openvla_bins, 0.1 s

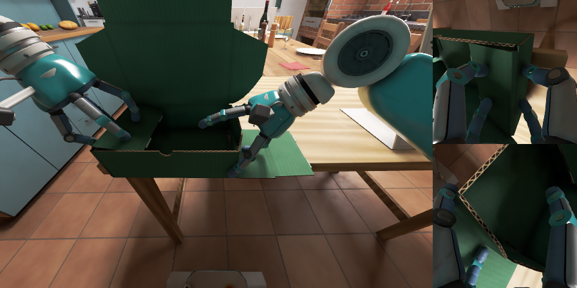R 32 -8 307, -65 46 61, 4 -78 63, 126, tips 0 -77 121, 72 0 124, 0 92 112, -43 0 120. L -187 -29 276, 42 61 67, -63 73 -27, 60, tips 0 38 124, 37 0 124, 0 -36 123, -37 0 123. Base. Head 0 43. Camera 1012, 0 -73 -68

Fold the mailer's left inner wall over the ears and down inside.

128 128 128 128 128 128 255 128 128 128 128 128 128 128 128 128 128 128 128 128 130 130 131 121 133 116 128 125 128 130 128 129 128 126 128 128 128 128 128 128 128 128 128
